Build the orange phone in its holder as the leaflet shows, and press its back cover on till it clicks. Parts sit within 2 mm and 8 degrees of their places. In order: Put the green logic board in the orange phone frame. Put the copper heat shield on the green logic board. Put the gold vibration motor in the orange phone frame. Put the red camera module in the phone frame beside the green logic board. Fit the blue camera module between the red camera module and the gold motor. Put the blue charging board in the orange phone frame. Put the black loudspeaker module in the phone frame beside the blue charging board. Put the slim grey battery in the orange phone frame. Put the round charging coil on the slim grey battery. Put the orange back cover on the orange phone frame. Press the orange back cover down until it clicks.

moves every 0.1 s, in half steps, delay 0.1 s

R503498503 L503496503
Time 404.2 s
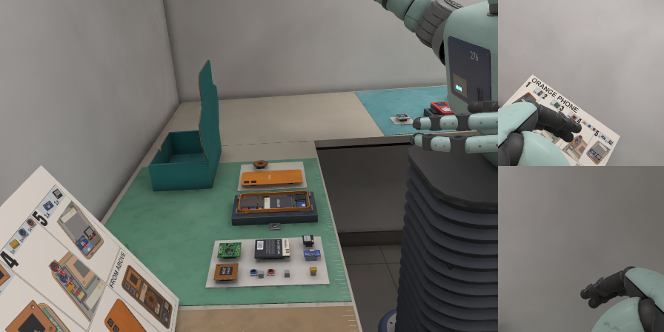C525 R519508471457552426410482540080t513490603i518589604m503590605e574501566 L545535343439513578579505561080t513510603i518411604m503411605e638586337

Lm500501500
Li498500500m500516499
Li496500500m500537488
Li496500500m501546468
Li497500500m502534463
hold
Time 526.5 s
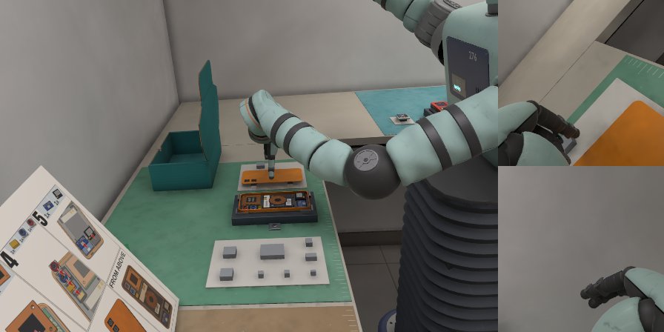C525 R519507472457552426410483540080t513490603i518589604m503590605e574501566 L504610480500600501495501400059t513510603i513414605m505463563e545577400

hold
hold
L502496499
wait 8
L503504497
L503512497498500501500
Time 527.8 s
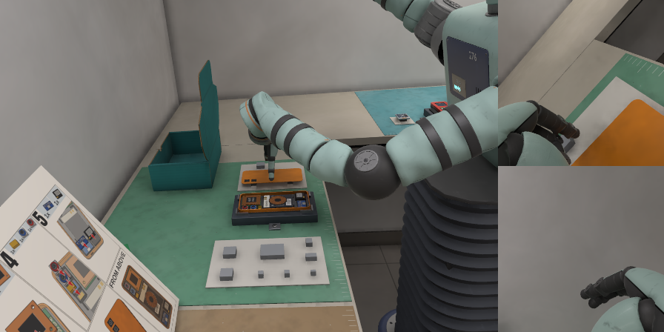C525 R519507472457552426410483540080t513490603i518589604m503590605e574501566 L504610480500600501495501400059t513510603i513414605m505463563e545577400

L503516497
L503516497
L502512499
L502506499
L502502499
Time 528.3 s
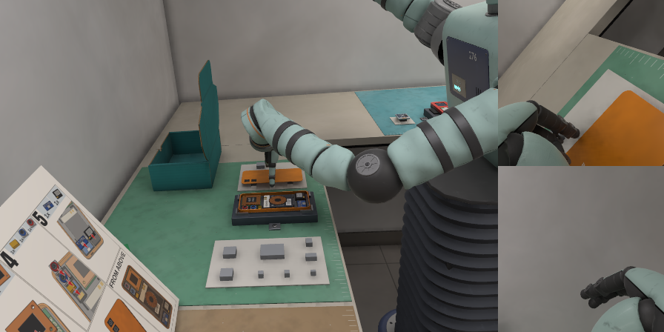C525 R519507472457552426410483540080t513490603i518589604m503590605e574501566 L504615480500600501495501400059t513510603i513414605m505463563e546579401

hold
hold
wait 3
Lt500492501i500503500
Lt500490501i500505500
Li500504500
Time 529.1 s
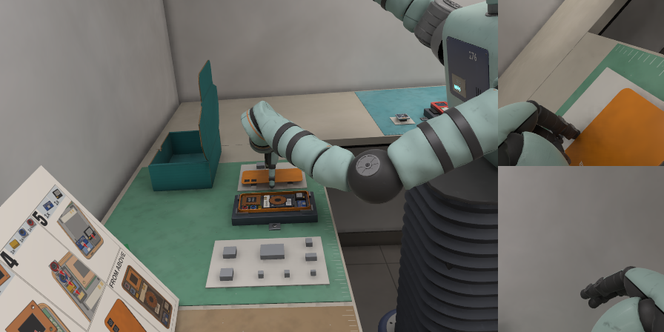C525 R519507472457552426410483540080t513490603i518589604m503590605e574501566 L504616480500600501495501400053t513506604i513417606m505463563e546580401

Li500498499
Lt500495501i500499500m500500499
Lt500491502i500504501m500500497
Lt500488501i500508501
Li500509501m500500497
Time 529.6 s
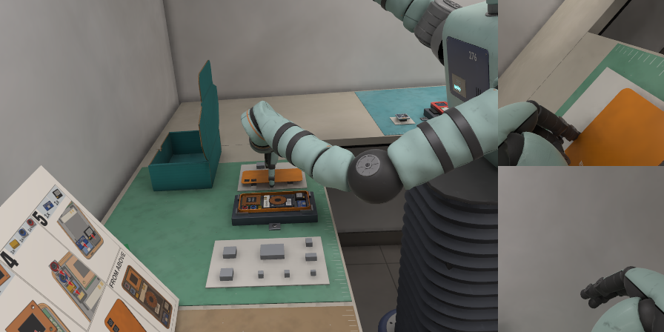C525 R519507472457552426410483540080t513490603i518589604m503590605e574501566 L504616480500600501495501400047t513501605i513419606m505463561e546580401

L503494497m500500497
L503486497i500509502
L502474496m500500497
L501462486
L503456469
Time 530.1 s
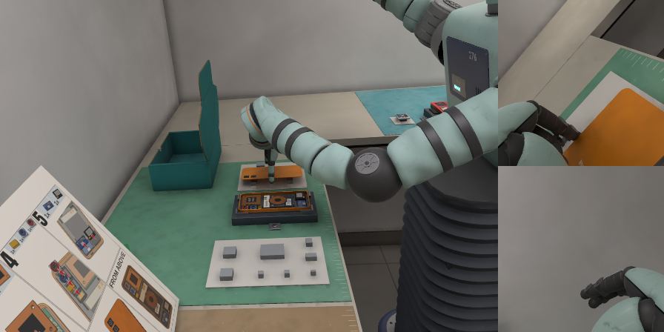C525 R519507472457552426410483540080t513490603i518589604m503590605e574501566 L504612480499600501495501400045t513499605i513419606m505463557e545578400

L504464442m500500498
L502474418
L502484408502500499500
L502492408m500499498
L501500416
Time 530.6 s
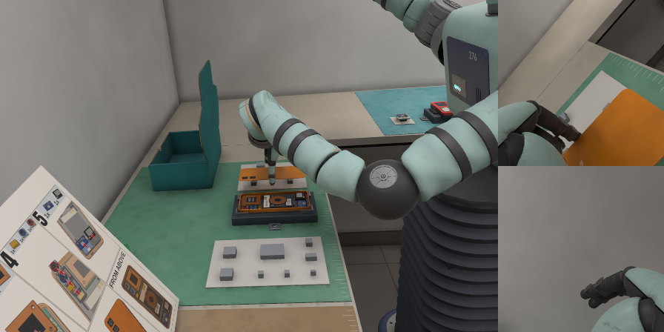C525 R519507472457552426410483540080t513490603i518589604m503590605e574501566 L504605461499600501495501400045t513499605i513419606m505463554e546577385

L503504428
L502506443
L503506456e515510477
L501508470
L500510482
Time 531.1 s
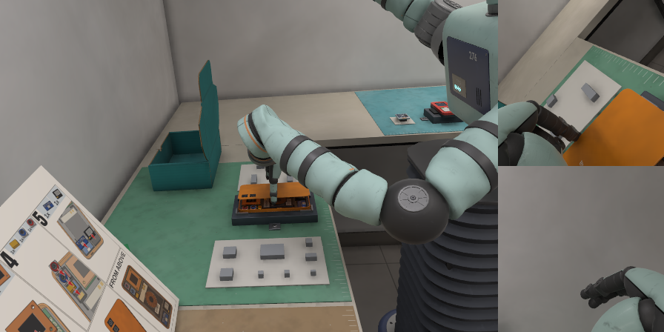C525 R519508472457552426410483540080t513490603i518589604m503590605e574501566 L504607444499600502495501400046t513499604i513419606m505462553e551579372

hold
hold
hold
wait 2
L501498502
hold
